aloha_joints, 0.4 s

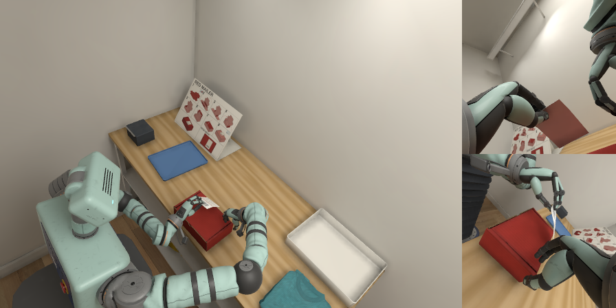R joints 95 55 -94 81 153 -60 -51, 543 -118 916, 0 0 -100, -6 100 0, 37, tips 13 14 105, 18 64 105, 4 64 105. L joints 41 15 -65 112 73 114 -134, 478 8 974, 93 6 -37, -35 -25 -91, 0, tips 13 -34 104, 17 -43 105, 3 -46 104. Torso joints 220. Base. Camera 14 -565 2012, 51 49 -70, 76 -64 11
[0.722, 0.254, -1.133, 1.963, 1.273, 1.986, -2.338, 0.00, 0.013, -0.034, 0.104, 0.017, -0.043, 0.105, 0.003, -0.046, 0.104, 1.665, 0.958, -1.642, 1.416, 2.673, -1.055, -0.898, 0.46, 0.013, 0.014, 0.105, 0.018, 0.064, 0.105, 0.004, 0.064, 0.105, 0.220, 0.000, 0.000, 0.000]

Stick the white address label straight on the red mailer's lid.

[0.736, 0.174, -1.144, 1.884, 1.254, 1.983, -2.324, 0.00, 0.014, -0.037, 0.102, 0.018, -0.041, 0.104, 0.004, -0.046, 0.104, 1.665, 0.958, -1.641, 1.415, 2.674, -1.055, -0.898, 0.47, 0.013, 0.014, 0.105, 0.018, 0.065, 0.105, 0.004, 0.065, 0.106, 0.220, 0.000, 0.000, 0.000]
